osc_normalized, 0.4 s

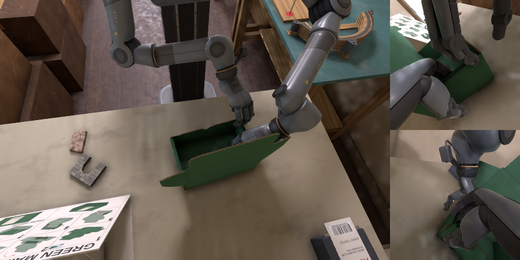R 476 80 892, 17 4 -99, 94 28 17, 41, tips 17 18 123, 26 75 124, 6 76 125, -15 75 121. L 571 85 829, 0 -5 -100, -7 100 -5, 47, tips 17 -15 124, 26 -78 125, 6 -79 124, -15 -78 121. Base. Camera 827 -145 1520, -45 10 -89, 20 98 1

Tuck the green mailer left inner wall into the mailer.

[0.002, -0.003, -0.024, 0.000, 0.000, 0.000, 0.15, 0.000, 0.000, 0.000, 0.000, 0.000, 0.000, 0.000, -0.006, -0.004, 0.000, 0.000, 0.000, 0.000, 0.000, 0.000, 0.000, 0.000, 0.000, 0.02, 0.000, 0.000, 0.000, 0.000, 0.000, 0.000, 0.000, 0.000, 0.000, 0.000, 0.000, 0.000, 0.000, 0.000, 0.000]
